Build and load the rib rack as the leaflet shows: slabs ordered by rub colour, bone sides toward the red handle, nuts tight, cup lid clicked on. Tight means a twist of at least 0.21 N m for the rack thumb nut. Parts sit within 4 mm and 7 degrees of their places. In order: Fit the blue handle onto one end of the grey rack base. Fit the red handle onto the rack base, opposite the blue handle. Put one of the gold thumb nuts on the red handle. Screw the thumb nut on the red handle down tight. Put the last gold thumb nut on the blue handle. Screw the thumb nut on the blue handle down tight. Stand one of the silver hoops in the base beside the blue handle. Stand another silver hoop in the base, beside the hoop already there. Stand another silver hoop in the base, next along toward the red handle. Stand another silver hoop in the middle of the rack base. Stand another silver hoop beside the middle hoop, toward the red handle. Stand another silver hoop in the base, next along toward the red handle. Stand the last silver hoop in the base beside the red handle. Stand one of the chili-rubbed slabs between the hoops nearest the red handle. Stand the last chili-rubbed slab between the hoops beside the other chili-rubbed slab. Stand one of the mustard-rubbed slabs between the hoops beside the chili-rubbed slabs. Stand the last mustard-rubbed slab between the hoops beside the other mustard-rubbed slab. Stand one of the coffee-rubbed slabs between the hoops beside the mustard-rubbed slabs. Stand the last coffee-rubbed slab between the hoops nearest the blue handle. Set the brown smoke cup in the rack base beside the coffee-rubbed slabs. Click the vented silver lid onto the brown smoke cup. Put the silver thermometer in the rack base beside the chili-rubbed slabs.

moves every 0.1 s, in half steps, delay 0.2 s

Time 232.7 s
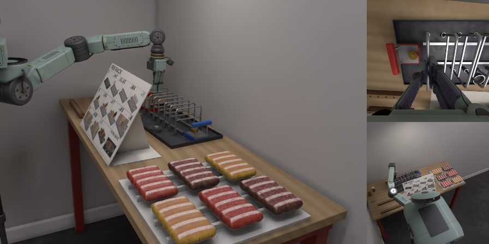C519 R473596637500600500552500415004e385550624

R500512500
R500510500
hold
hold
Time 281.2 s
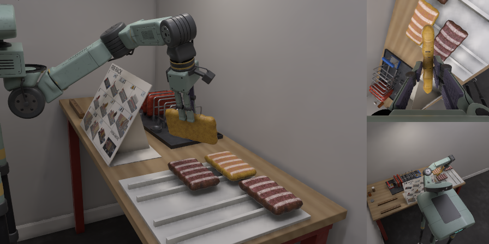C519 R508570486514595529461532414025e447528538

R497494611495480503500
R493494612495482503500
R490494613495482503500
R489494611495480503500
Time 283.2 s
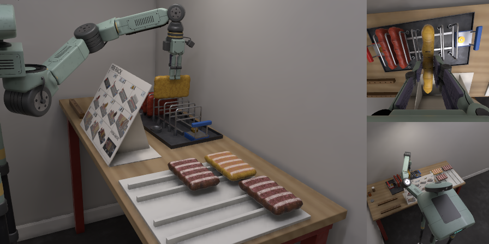C519 R492566600499600502545502411025e407534591

R488496547499490498500
hold
R501496496502500500500
R501496496
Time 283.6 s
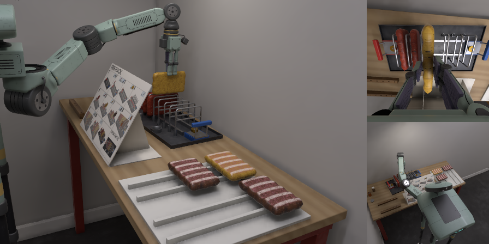C519 R489566611500600500553500415025e406536593

R500502498
R500522500
R500544500
R500566500
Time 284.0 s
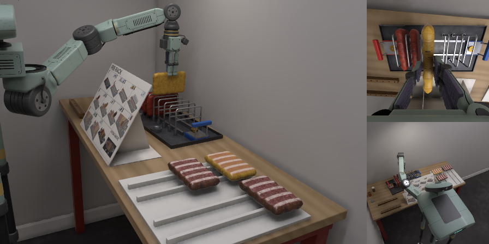C519 R489568611500600500553500415025e406536593

R498574500
R498572500
R500564500
R500546498
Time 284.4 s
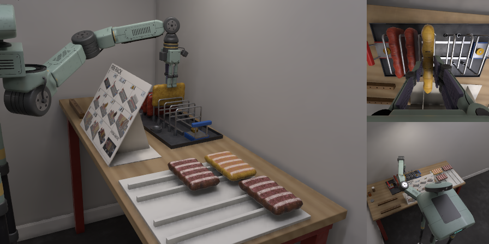C519 R489585611500600500553500415025e402543598

R500526498
R498510500
hold
hold
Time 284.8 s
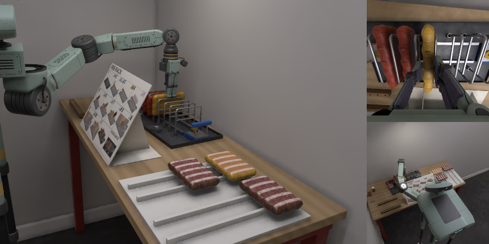C519 R489591611500600500553500415025e401546599

hold
R500498500500500500510
hold
hold
hold
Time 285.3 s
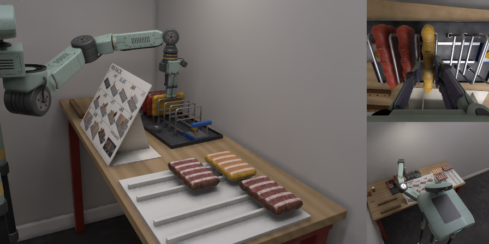C519 R489591611500600500553500415031e401546600

hold
R500500500500500500490
hold
hold
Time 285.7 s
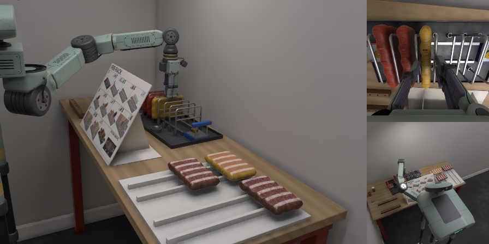C519 R489591611500600500553500415035e401546599

hold
hold
hold
hold
